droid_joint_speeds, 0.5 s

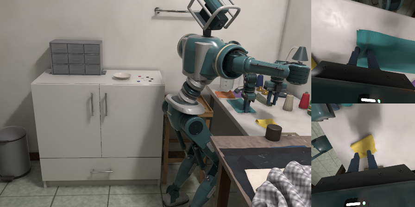R joints 92 66 -99 129 90 -85 -10, 335 -246 884, -6 2 -100, 95 -30 -6, 24. L joints 90 -4 -116 99 -95 65 85, 317 -69 773, 1 2 -100, 32 95 3, 26. Torso joints 348. Base. Camera -842 -1400 1416, 36 87 -35, 93 -37 4

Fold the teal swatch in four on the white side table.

[0.00, 0.00, 0.00, 0.00, 0.00, 0.00, 0.00, 0.78, 0.00, -0.01, 0.00, -0.01, 0.00, 0.01, 0.01, 0.84, 0.000, 0.000, 0.000, 0.000]
